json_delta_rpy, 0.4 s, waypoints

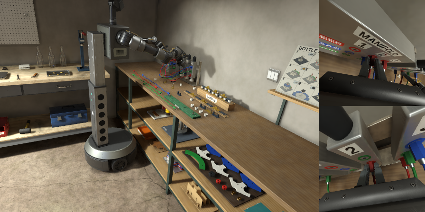R 786 -151 1015, 64 9 -76, -6 -98 -17, 16. L 806 145 1059, 61 -43 -67, -6 -87 50, 16. Base. Camera -636 -1941 1572, 49 77 -41, 86 -51 7

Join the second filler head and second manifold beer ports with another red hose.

{"right": {"position": {"x": -2.6, "y": 0.0, "z": -0.3}, "grip": 0.28}, "left": {"position": {"x": -1.8, "y": -0.4, "z": 0.7}, "rotation": {"roll": 0.0, "pitch": -0.1, "yaw": -0.1}, "grip": 0.28}, "base": {"forward": -0.5, "left": 0.0, "turn_left": 0.0}}
